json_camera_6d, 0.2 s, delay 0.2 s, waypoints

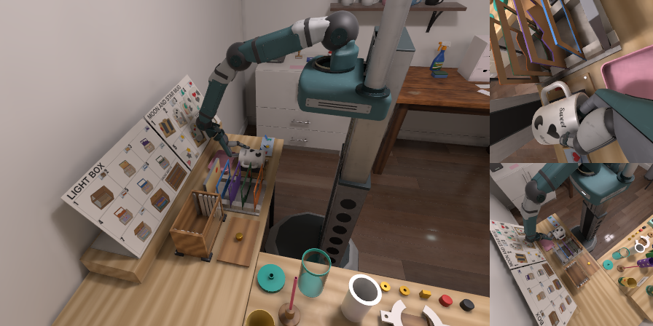R 10 -61 1225, 99 5 11, -8 95 31, 0, tips 13 37 124, 20 50 124, 3 52 124. Base. Camera 849, -5 -76 -65
{"arm": {"position": [0.010, -0.061, 1.225], "rotation": [0.084, 0.316, -0.945, -0.082, 0.947, 0.310], "gripper": 0.000, "thumb": [0.013, 0.037, 0.124], "index": [0.020, 0.050, 0.124], "middle": [0.003, 0.052, 0.124]}, "base": [0.000, 0.000, 0.000]}

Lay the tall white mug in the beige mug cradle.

{"arm": {"position": [0.009, -0.061, 1.224], "rotation": [0.084, 0.323, -0.943, -0.093, 0.944, 0.315], "gripper": 0.000, "thumb": [0.017, 0.072, 0.107], "index": [0.019, 0.032, 0.114], "middle": [0.004, 0.045, 0.120]}, "base": [0.001, 0.000, -0.001]}
